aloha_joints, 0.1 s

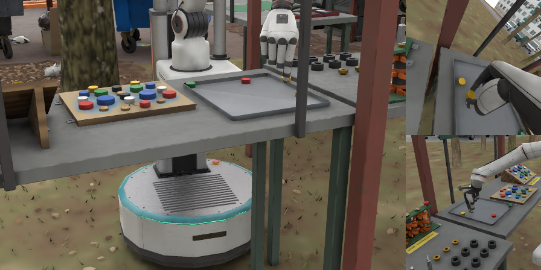R joints -22 12 105 -53 49 59, 652 153 58, 0 0 -100, 91 -41 0, 11, tips 21 44 176, 21 91 178, 9 62 98, -14 57 87, -30 57 78. Torso joints 397. Camera 2175 -516 483, -90 24 -35, 26 97 -1
[-0.385, 0.217, 1.835, -0.926, 0.860, 1.034, 0.08, 0.021, 0.044, 0.176, 0.021, 0.091, 0.178, 0.009, 0.062, 0.098, -0.014, 0.057, 0.087, -0.030, 0.057, 0.078, 0.397]

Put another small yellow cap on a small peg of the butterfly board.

[-0.332, 0.193, 1.813, -0.932, 0.934, 1.019, 0.00, 0.022, 0.051, 0.174, 0.022, 0.083, 0.176, 0.009, 0.062, 0.094, -0.014, 0.059, 0.083, -0.030, 0.058, 0.075, 0.397]
